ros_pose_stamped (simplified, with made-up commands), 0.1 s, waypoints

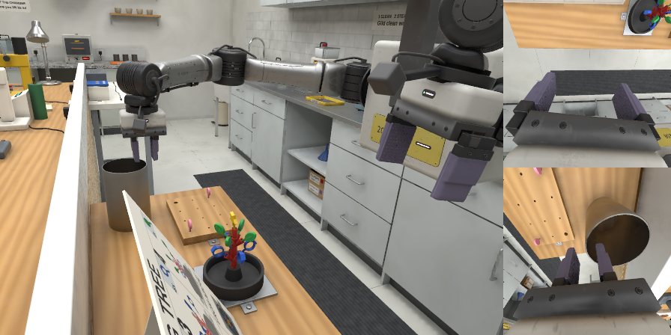R 636 -240 1022, 1 0 -100, 100 0 1, 30. L 388 296 1159, 16 -7 -99, -16 -99 4, 94. Camera 728 566 1306, -39 -85 -37, -92 40 4
right_pose: {position: {x: 0.6363, y: -0.2405, z: 1.0219}, orientation: {x: 0.706, y: 0.708, z: 0.003, w: 0.002}}
right_gripper: {position: 0.0298}
left_pose: {position: {x: 0.3878, y: 0.2958, z: 1.1591}, orientation: {x: 0.993, y: -0.080, z: 0.081, w: 0.027}}
left_gripper: {position: 0.0940}

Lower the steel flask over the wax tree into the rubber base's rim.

right_pose: {position: {x: 0.6365, y: -0.2393, z: 0.9971}, orientation: {x: 0.706, y: 0.708, z: 0.006, w: -0.005}}
left_pose: {position: {x: 0.3877, y: 0.2958, z: 1.1587}, orientation: {x: 0.993, y: -0.087, z: 0.079, w: 0.025}}
